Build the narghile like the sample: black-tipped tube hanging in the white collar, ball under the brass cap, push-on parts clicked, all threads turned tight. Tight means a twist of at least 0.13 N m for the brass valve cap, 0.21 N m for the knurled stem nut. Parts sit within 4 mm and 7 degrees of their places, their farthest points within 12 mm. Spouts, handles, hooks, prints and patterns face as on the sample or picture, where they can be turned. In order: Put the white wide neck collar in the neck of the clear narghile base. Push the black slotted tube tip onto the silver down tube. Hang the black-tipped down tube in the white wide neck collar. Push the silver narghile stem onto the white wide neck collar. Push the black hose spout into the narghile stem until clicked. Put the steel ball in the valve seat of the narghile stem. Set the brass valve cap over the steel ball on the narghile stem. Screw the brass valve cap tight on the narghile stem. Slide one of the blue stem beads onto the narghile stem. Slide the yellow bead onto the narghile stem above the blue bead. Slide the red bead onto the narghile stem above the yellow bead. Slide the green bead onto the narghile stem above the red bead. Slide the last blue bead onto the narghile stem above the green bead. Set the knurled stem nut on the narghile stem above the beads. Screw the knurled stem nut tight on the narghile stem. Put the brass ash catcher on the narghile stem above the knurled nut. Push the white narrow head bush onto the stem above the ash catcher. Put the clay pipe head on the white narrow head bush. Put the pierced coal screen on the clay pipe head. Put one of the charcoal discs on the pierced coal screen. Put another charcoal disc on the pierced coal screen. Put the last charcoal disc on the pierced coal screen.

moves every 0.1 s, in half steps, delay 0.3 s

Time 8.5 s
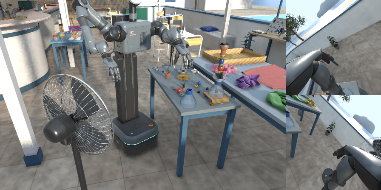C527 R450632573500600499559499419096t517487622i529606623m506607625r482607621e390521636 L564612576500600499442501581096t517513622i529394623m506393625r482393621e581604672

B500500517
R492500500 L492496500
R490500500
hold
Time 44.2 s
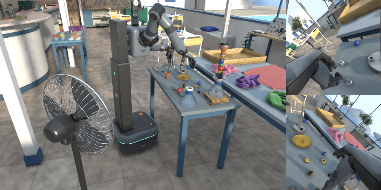C527 R592643661501600500588499548096t517487622i529606623m506607625r482607621e522533610 L571668796500600500449500414025t517475623i525433625m506433624r487460567e473639805

Lt500496500i500505500m500505500
Lt500496500i500505500m500505500
Lt500496500
Lt500496500m500502500
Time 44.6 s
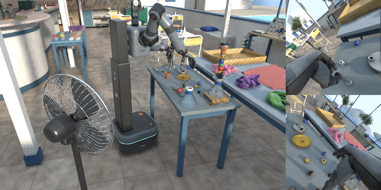C527 R592643661501600500588499548096t517487622i529606623m506607625r482607621e522533610 L571668796500600500449500414016t517472623i525439625m506439624r487460567e473639805

Lt500496500
Lt500496500
Lt501496499i500503499m500503499
L500504500t500499500i500499500m500499500
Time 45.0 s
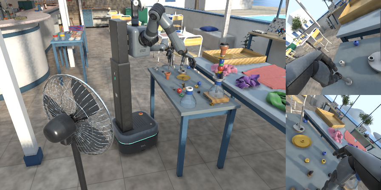C527 R592643661501600500588499548096t517487622i529606623m506607625r482607621e522533610 L571668796500600500449500414008t517467623i524443625m506443624r487460567e473639805

L500512502t500499500i500499500m500499500
L498518500500498502500
L498522500
L498526500498500502500
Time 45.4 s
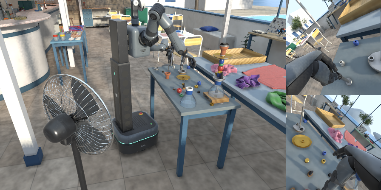C527 R592643661501600500588499548096t517487622i529606623m506607625r482607621e522533610 L571668796501600500449500414002t517463623i524444624m506444624r487460567e473639805

L494536498m500501500
L492544500498500504500i500501500
L492550500496500506500t501497499i500504499m500504498r500500499
L494554502496500508500t501492498i499507498m500507497r500500497
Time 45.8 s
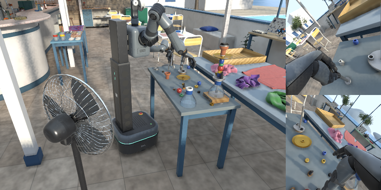C527 R592643660501600500588499548096t517487622i529606623m506607625r482607621e523533610 L570671796500600500449500414004t517462623i524442625m506441625r487460567e473640805

Lt502487496i499510497m500510496
Lt502483494i499512496m500512495r500500497
Lt502482493i499512495m500513494r500500497
Lt503483494i499511496m500512495r500500497
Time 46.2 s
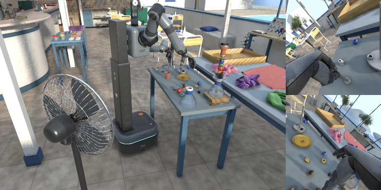C527 R591643660501600501588499548096t517487622i529606623m506607625r482607621e523533610 L570671795500600499449500414003t517461622i524442625m506440625r487460565e473640804

Lt503485495i499509496m500511495r500500497
L492548502t502486495r500500497
L494538504498500506500t502487496i499508497
L496526504500500504500r500499497
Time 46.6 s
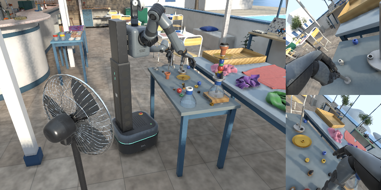C527 R591643660501600501588499548096t517487622i529606623m506607625r482607621e523533610 L570671795500600499449500414002t516460622i524443624m506440625r487460561e473640804

L498512504500500502500
L500502506500500500500
L500496504t502488496m500509496r500499499e500494508
L500494502502500500500t502490496i500505498m500507497r500499500
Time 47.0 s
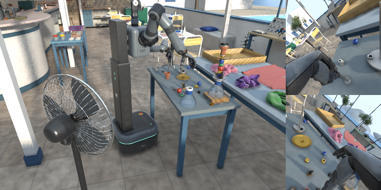C527 R592644660501600500588499548096t517487622i529606623m506607625r482607621e522533610 L570671795500600500449499414002t516460622i524443624m506440625r487459559e473640804

Lt501500499i500497500m500499499r500500504
L500496500t501512501i501488501m500491500r500500507
Lt501516501i501485501m500488500r500500507
Lm500489501r500500506
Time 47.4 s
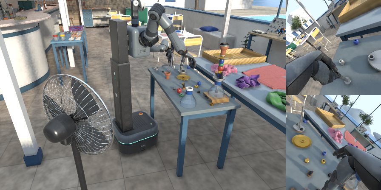C527 R592643661501600500588499548096t517487622i529606623m506607625r482607621e522533610 L571670796500600500449500414001t516461623i524445624m506442625r487458557e473639805

Lm500494500r500501504
hold
Lr500501501
hold
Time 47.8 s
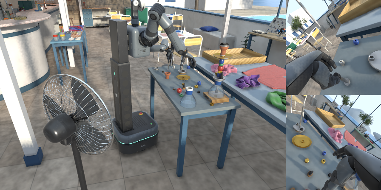C527 R592643661501600500588499548096t517487622i529606623m506607625r482607621e522533610 L570670796500600500449500414028t517475623i526430625m506431625r487458565e473639806

hold
L500504500500500498500
L500510500498500494500
L498516500496500492500
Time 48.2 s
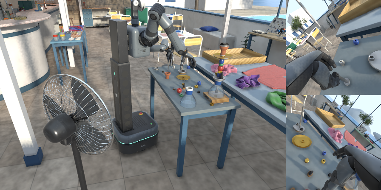C527 R592643661501600500588499548096t517487622i529606623m506607625r482607621e522533610 L570670796500600500449500414031t517477623i526429625m506429624r487459567e473639806

L498520500496500492500
L498520502496500492500
L498516502496500494500
L498510500
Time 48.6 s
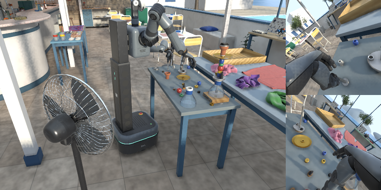C527 R592643661501600500588499548096t517487622i529606623m506607625r482607621e522533610 L571672796504600498449500414031t517477623i526429625m506429624r487459567e471640805

hold
L500502500
hold
hold
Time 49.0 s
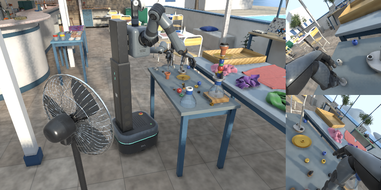C527 R592643661501600500588499548096t517487622i529606623m506607625r482607621e522533610 L570675796507600496449500414031t517477623i526429625m506429624r487459567e468641805

hold
hold
hold
hold
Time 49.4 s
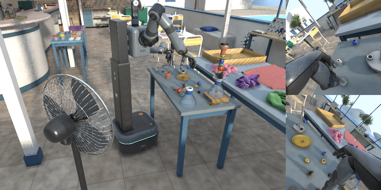C527 R592643661501600500588499548096t517487622i529606623m506607625r482607621e522533610 L570675796507600496449500414031t517477623i526429625m506429624r487459567e468641805

hold
hold
hold
hold
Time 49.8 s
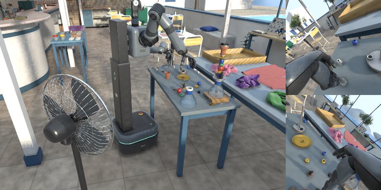C527 R592643661501600500588499548096t517487622i529606623m506607625r482607621e522533610 L570675796507600496449500414031t517477623i526429625m506429624r487459567e468641805

hold
hold
hold
hold
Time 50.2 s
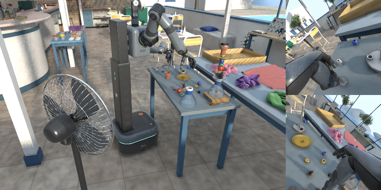C527 R592643661501600500588499548096t517487622i529606623m506607625r482607621e522533610 L570675796507600496449500414031t517477623i526429625m506429624r487459567e468641805

hold
hold
hold
hold
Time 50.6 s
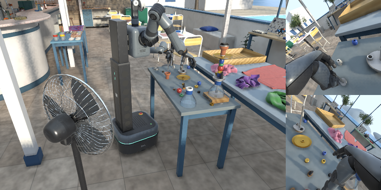C527 R592643661501600500588499548096t517487622i529606623m506607625r482607621e522533610 L570675796507600496449500414031t517477623i526429625m506429624r487459567e468641805

hold
hold
hold
hold
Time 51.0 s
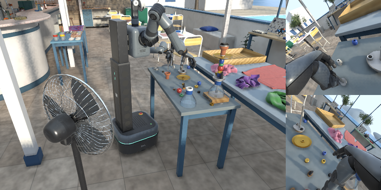C527 R592643661501600500588499548096t517487622i529606623m506607625r482607621e522533610 L570675796507600496449500414031t517477623i526429625m506429624r487459567e468641805

hold
L492500506t500499500i500502500m500501500
L486500511t500496499i500503499m500502499
L490500506t501484496i499508498m500507498r500500498
Lt500496500i500505500m500504500r500501500
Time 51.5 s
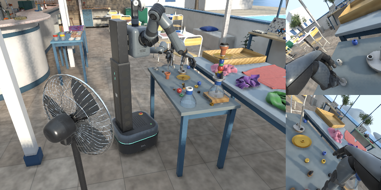C527 R592643661501600500588499548096t517487622i529606623m506607625r482607621e522533610 L570675796507600496449500414031t517477623i526429625m506429624r487459567e468641805

Lm500503501
Lt499507502i500496501m500502501r500500501
Lm500504500
Lm500505500
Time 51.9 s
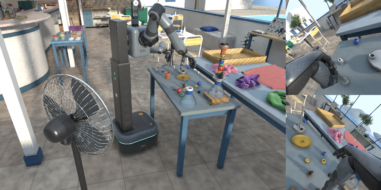C527 R592643661501600500588499548096t517487622i529606623m506607625r482607621e522533610 L569675797507600496449500414018t517469622i525435624m506434624r487460566e466641805

Li500499500m500504500
L500496500t500501500m500504500
L500484500m500505500
L500472502
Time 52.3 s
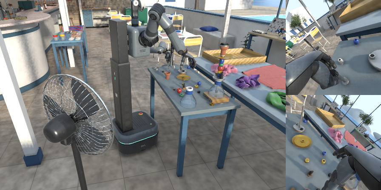C527 R592643661501600500588499548096t517487622i529606623m506607625r482607621e522533610 L569675797507600496449500414023t517474623i525431625m506438624r487460567e466641805

L500468500m500505500
L500472498m500505500
L500484500m500505500
Lt501489498i500505499m500504498r500500499
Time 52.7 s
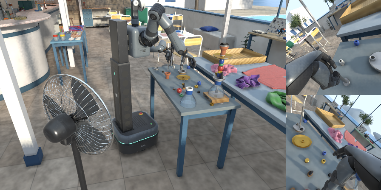C527 R592643661501600500588499548096t517487622i529606623m506607625r482607621e522533610 L569671798507600496449500414021t517475623i525431625m506443624r487460567e466640806

Lt503474492i499513496m500509494r500500497
Lt500496500i500504500m500501500r500500501
Lt499501502i500502501r500500501
Lt499507504
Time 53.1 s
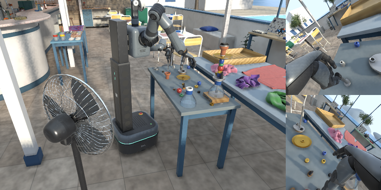C527 R592643661501600500588499548096t517487622i529606623m506607625r482607621e522533610 L569668798507600496449500414013t517471623i525434624m506449623r487460566e467640806

Lt500500502i500503501
Lt500496500i500504500
Lt500501500i500501500m500490501
Lt500508500i501494500m500484501
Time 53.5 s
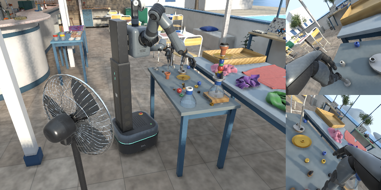C527 R592643661501600500588499548096t517487622i529606623m506607625r482607621e522533610 L569668798507600496449500414006t517466624i525438625m506450624r487460567e467640806

Lt500513500i501488500m500481500
Lt500511500
hold
hold
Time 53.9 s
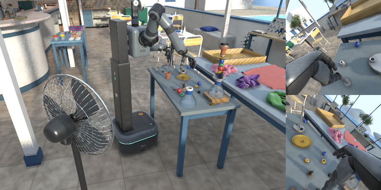C527 R592643661501600500588499548096t517487622i529606623m506607625r482607621e522533610 L569668798507600496449500414014t517469624i525437625m506439625r487460567e467640806

hold
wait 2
L498508500
L498518500
L500524500e494498500
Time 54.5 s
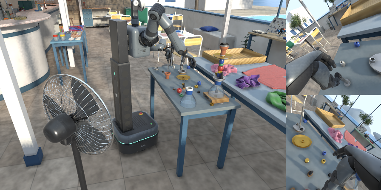C527 R592643661501600500588499548096t517487622i529606623m506607625r482607621e522533610 L569668798507600496449500414032t517477624i526429625m506429624r487460567e467640806

L500526500t500498500i500502500m500502500
L500522500t500495499
L500518498t500498500
hold
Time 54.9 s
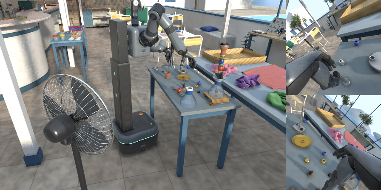C527 R592643661501600500588499548096t517487622i529606623m506607625r482607621e522533610 L569672798507600496449500414032t517477624i526429625m506429624r487460567e466640806

hold
L500500500t500501500
hold
Lt500498500i500503500m500502500
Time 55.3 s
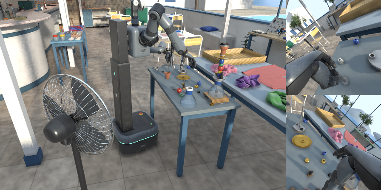C527 R592643661501600500588499548096t517487622i529606623m506607625r482607621e522533610 L569675797507600496449500414028t517475624i526431625m506431624r487460567e466640805

Lt500495500i500505500m500504500
Lm500504500
Lt500496500i500505500m500504500
Lt500496500i500505500m500504500
Lt500496500i500505500m500504500
Lt500501500i500501500m500505500
Lt500501500m500505501
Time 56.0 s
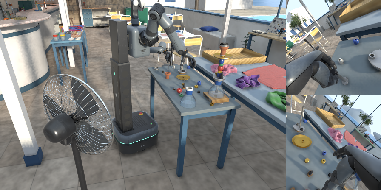C527 R592643661501600500588499548096t517487622i529606623m506607625r482607621e522533610 L569675797507600496449500414019t517471624i525436625m506435624r487460567e466640805

Lm500505500
Lt501492498i500504499m500502499
Lt502478493i499511497m500507496r500500498
Lt504467487i499516494m500512493r500500497
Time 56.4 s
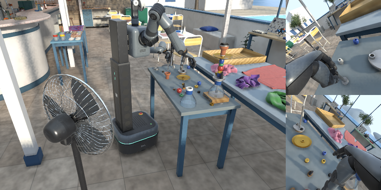C527 R592643661501600500588499548096t517487622i529606623m506607625r482607621e522533610 L569675797507600496449500414016t517471624i525438625m506440625r487460567e466640805

L500498500t503473490i499514495m500512494
L500484500i499515495r500500497
L500470500r500500497
L500466500m500512494
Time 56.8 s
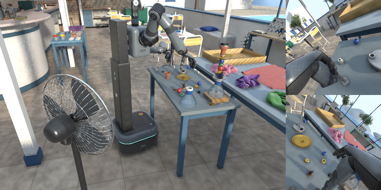C527 R592643661501600500588499548096t517487622i529606623m506607625r482607621e522533610 L569675797507600496449500414011t516468623i525439625m506441624r487460565e466640805

L500472500t504472489i499516494m500513493r500500497
L500484500t505469486i499517493m500515492
L500494500t505466484i498519492m500516491r500500497
Lt506464483i498520491m500517491r500499497
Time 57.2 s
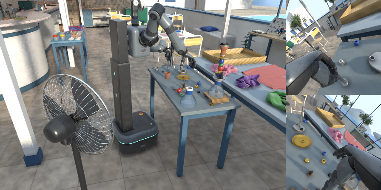C527 R592643661501600500588499548096t517487622i529606623m506607625r482607621e522533610 L569670797507600496449500414011t516468623i525440625m506441624r487460562e467640806

hold
hold
Lr500499499
hold
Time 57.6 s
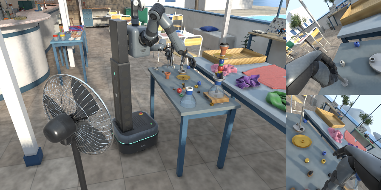C527 R592643661501600500588499548096t517487622i529606623m506607625r482607621e522533610 L569668797507600496449500414010t516467623i525440625m506441624r487459558e467640806

Rr500499500
Rr502480501
Rr504448488
Rr505437459
Rr503455448
Rr501482458
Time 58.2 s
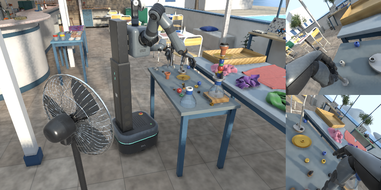C527 R592643661501600500588499548096t517487622i529606623m506607625r482603622e522533610 L569668797507600496449500414010t516467623i525440625m506441624r487458557e467640806

Rr500498481
Rr500500493
R502498502t500502501i500498501m500497500 L500498500498500498500
R514494507506496502500t500508502i499492501m500492500r500500499 L502488504496502494500
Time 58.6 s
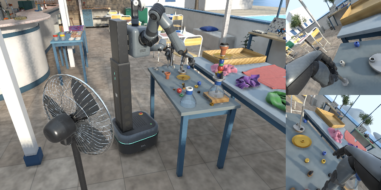C527 R592643661501600500588499548096t517487622i529606623m506607625r487540573e522533610 L569668797507600496449500414010t516467623i525440625m506441624r487458557e467640806

R531488517512494503500t500511502i499489501m500488500 L502474506492502490500
R549476532518490505500t500510501i499489500m500488500 L504456508485504485500e478490511
R564466547526486507500t500512500i499489500m500488500 L506442510479508479500e471490513
R571458561530482507500t500510500i499488500m500488500 L507436512475508475500e466494508
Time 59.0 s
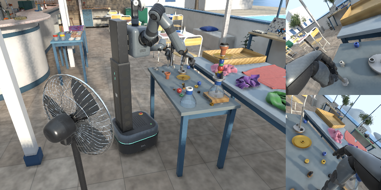C527 R593643662500600502587499549096t517490623i529603624m506604625r487540567e523534609 L569667798509599494449500414010t516467623i525440625m506441624r487458557e466639806

R567454569532482507500t500511500i499488500m500488500 L505432512475508473500
R559450573532484507500t500505500i500495500m500495500 L504430510475508473500
R552448578532484507500t500504500i500496500m500495500 L502430510475510473500
R544446582534484504500t500503500 L502432508475510473500
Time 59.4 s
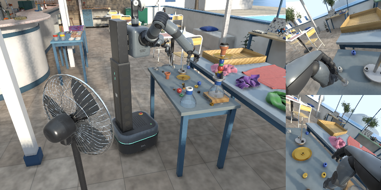C527 R606636672494598520582493557068t517504624i527588625m506589625r487540567e530547600 L571656799523595479444495417010t516467623i525440625m506441624r487458557e460638808

R536444584534484504500t500503500 L500432506475508473500
R526444585534486504500t500503500 L500432506475508473500
R516444587534486504500t500505500i500496500m500496500r500500499 L500432504475508473500
R506444588534488502500t500501500i500499500m500499500r500501500 L500432502473508473500
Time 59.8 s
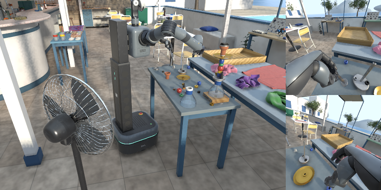C527 R617624689485590542575482564055t517510624i527581625m506581625r487540567e544558598 L572640800539583459437491423010t516467623i525440625m506441624r487458557e454638807

R498444588536490502500t500501500m500501500r500501500 L500432500473510473500
R490444589536490502500i500502500m500502500r500500501 L500434498475510473500
R482446587536490502500 L498434498475508475500
R470446585536492502500 L498434496473508475500
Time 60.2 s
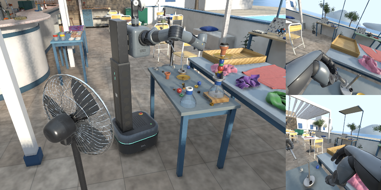C527 R621611709477576561568468566047t517514624i526578625m506578625r487540566e556566602 L572624800551564442431490429010t516467623i525440625m506441624r487458557e452640805

R462450584536492502500 L498434494473508473500
R452452582536494502500e531560525 L498436492475508473500
R446454579538494504500e527586525 L499436488475510473500e512512489
R435460575538496504500 L499436484475510473500e519514481
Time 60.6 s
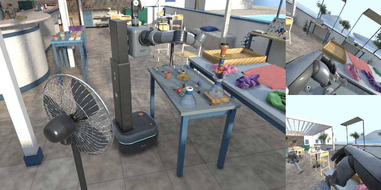C527 R617598729470556577563452560050t517514624i527580625m506580625r487540567e564574607 L572609799556540428424491436010t516467623i525440625m506441624r487458557e454643802

R433464567538498502500 L499436484475508473500
R436470553534498502500 L501444482477508477500
R444478543528500503500 L501454482479506481500
R458486534520500501500 L501468486485504485500t507465483i498520491r500499500
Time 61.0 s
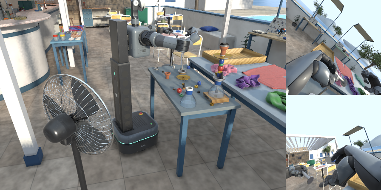C527 R604587747464532587562438549050t517514624i527580625m506580625r487540567e571593613 L572594796556514418418495443010t516467623i525440625m506441624r487458557e458646799

R473492523514500499500 L500480490492504490500
R487498513508500500500 L500492494496502494500
L500498498498500498500
hold
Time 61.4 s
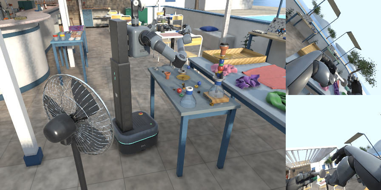C527 R593582757463514592563431536050t517514624i527580625m506580625r487540567e568623626 L572584793553494415415499447010t516467623i525440625m506441624r487458557e463649794

hold
hold
hold
hold
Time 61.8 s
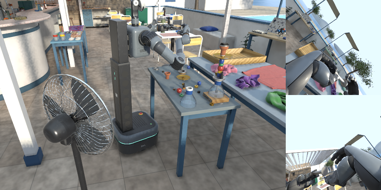C527 R591582759463510592562429533050t517514624i527580625m506580625r487540567e566628629 L572582792552490415415500448010t517467623i525440625m506442624r486457556e463649794

R491500514504498502500t500501500
R483502529506498504500t500507499i500497499m500497499r500500499
R480502537506498504500t500502500i500498500m500498500
R480502539506498504500t500505500i500497500m500497500
R480500537504498502500t500512498i499493500m500493499r500500498
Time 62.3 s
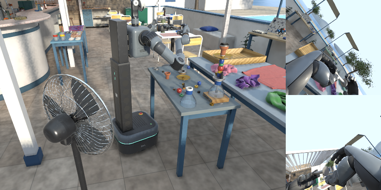C527 R589582761462508592563429532049t517514624i527580625m506580625r487540567e566629630 L572582792552490415415500448010t517467623i525440625m506442624r486457556e463649794

R481498533t500503500i500496500m500496500r500500501
R485498525t500503500i500495500m500495500r500500501
R489498519t500501501i500496500m500496501
R492498510i500496500
